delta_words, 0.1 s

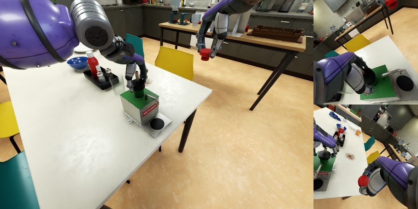R 153 124 374, 0 100 0, -34 0 94, 34, tips 15 22 124, 23 70 125, 7 71 125, -10 43 56. L -72 242 372, 0 100 0, -44 -1 -90, 58, tips 15 -10 125, 24 -83 126, 6 -83 125, -10 -40 64. Base. Head 0 43. Camera 400, 0 68 73, 100 0 0

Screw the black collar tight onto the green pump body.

R away 1 close 15t501518496i499492498m499491497r500500500 L right 1 away 1 ccw 26 open 1t500500500i500500500m500500500r500500501 B500500500
